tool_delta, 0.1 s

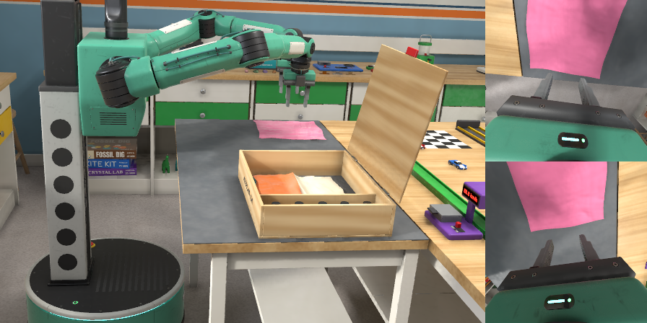R 219 488 2085, -1 100 9, 100 0 6, 53. L 208 489 2309, 0 100 -9, -100 0 -6, 53. Base. Camera 628, 2 33 94, 100 -5 0

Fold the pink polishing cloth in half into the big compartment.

R499500500500500500500 L501500500500500500500 B500513500
